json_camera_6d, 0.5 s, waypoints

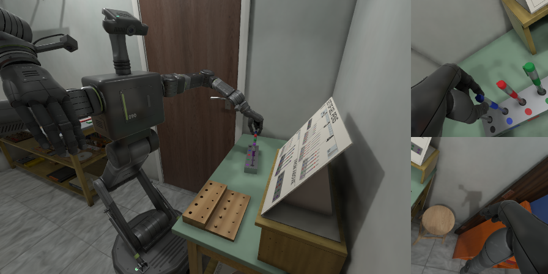R -275 0 376, 2 91 42, 80 24 -56, 96, tips 15 -12 123, 21 106 124, 4 106 125, -13 107 122, -28 104 102. L 282 -23 1074, 9 91 40, -96 -3 29, 3, tips 15 -35 124, 16 -60 125, 7 -44 64, -10 -41 57, -22 -40 52. Base. Camera 589, -2 -91 -42
{"right": {"position": [-0.275, 0.000, 0.376], "rotation": [0.606, -0.347, 0.715, 0.795, 0.240, -0.557], "gripper": 0.096, "thumb": [0.015, -0.012, 0.123], "index": [0.021, 0.106, 0.124], "middle": [0.004, 0.106, 0.125], "ring": [-0.013, 0.107, 0.122], "little": [-0.028, 0.104, 0.102]}, "left": {"position": [0.282, -0.023, 1.074], "rotation": [-0.272, 0.408, -0.871, -0.958, -0.027, 0.286], "gripper": 0.003, "thumb": [0.015, -0.035, 0.124], "index": [0.016, -0.060, 0.125], "middle": [0.007, -0.044, 0.064], "ring": [-0.010, -0.041, 0.057], "little": [-0.022, -0.040, 0.052]}, "base": [0.000, 0.000, 0.000]}

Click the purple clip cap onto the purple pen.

{"right": {"position": [-0.275, 0.000, 0.376], "rotation": [0.606, -0.347, 0.715, 0.795, 0.240, -0.557], "gripper": 0.096, "thumb": [0.015, -0.012, 0.123], "index": [0.021, 0.106, 0.124], "middle": [0.004, 0.106, 0.125], "ring": [-0.013, 0.107, 0.122], "little": [-0.028, 0.104, 0.102]}, "left": {"position": [0.282, -0.023, 1.074], "rotation": [-0.272, 0.408, -0.871, -0.958, -0.028, 0.286], "gripper": 0.018, "thumb": [0.015, -0.024, 0.124], "index": [0.015, -0.070, 0.125], "middle": [0.007, -0.045, 0.069], "ring": [-0.010, -0.040, 0.061], "little": [-0.021, -0.039, 0.056]}, "base": [0.000, 0.000, 0.000]}
